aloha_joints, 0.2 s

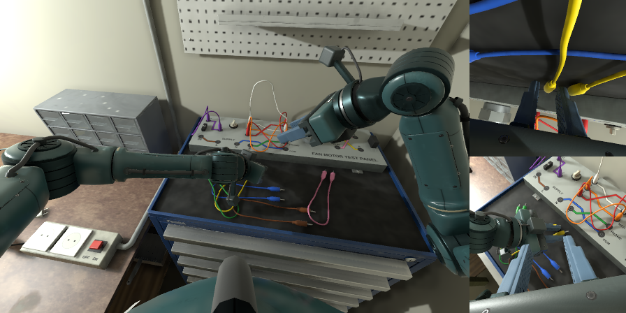R joints 46 31 -22 128 59 -99 8, 456 -117 1177, 51 48 -71, 74 -67 9, 40. L joints 75 18 -100 94 27 -47 -111, 545 -66 979, 63 -43 -64, 56 83 0, 22. Torso joints 493. Base. Head 0 43. Camera 112 0 1426, 73 0 -68, 0 -100 0
[1.309, 0.313, -1.749, 1.641, 0.468, -0.826, -1.936, 0.20, 0.797, 0.544, -0.387, 2.231, 1.035, -1.731, 0.133, 0.37, 0.493, 0.000, 0.000, 0.000, -0.001, 0.752]

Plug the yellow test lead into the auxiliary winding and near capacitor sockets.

[1.301, 0.307, -1.751, 1.624, 0.460, -0.816, -1.935, 0.20, 0.797, 0.544, -0.386, 2.230, 1.036, -1.730, 0.133, 0.37, 0.493, 0.000, 0.000, 0.000, -0.002, 0.752]
